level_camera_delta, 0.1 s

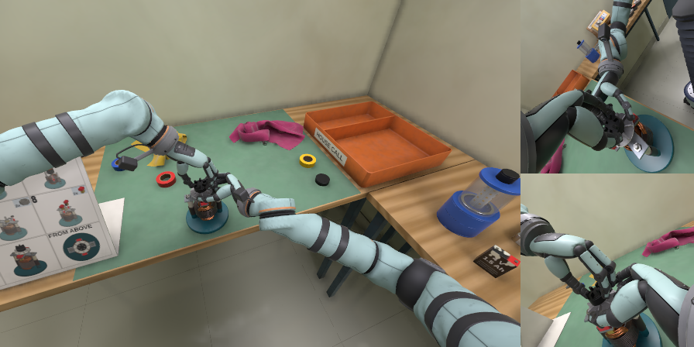R -131 393 360, -97 26 1, 1 0 100, 27, tips 13 11 104, 13 66 106, 5 37 60. L -137 376 360, 0 100 0, -100 0 -10, 25, tips 12 -20 104, 20 -58 105, 5 -58 105. Base. Camera 508, 1 69 73, 100 -2 0

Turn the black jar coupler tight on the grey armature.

R500500500500500500498t500502500i500500500m500500500 L500500499500541500485t502491498i499505499m500506498 B500500500
